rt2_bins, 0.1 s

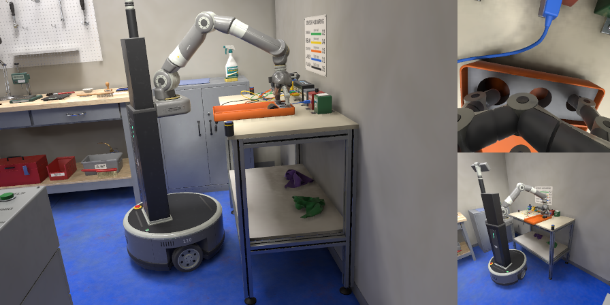R 556 -404 893, -1 -7 -100, -17 -98 7, 110, tips 0 -67 172, 30 -49 55, 0 66 178, -30 -50 52. Base. Camera -405 -2129 1274, 33 89 -30, 93 -37 -8

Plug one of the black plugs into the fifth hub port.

0 127 134 128 129 129 140 66 128 130 127 128 128 128 128 128 128 128 128 128 128 128 128
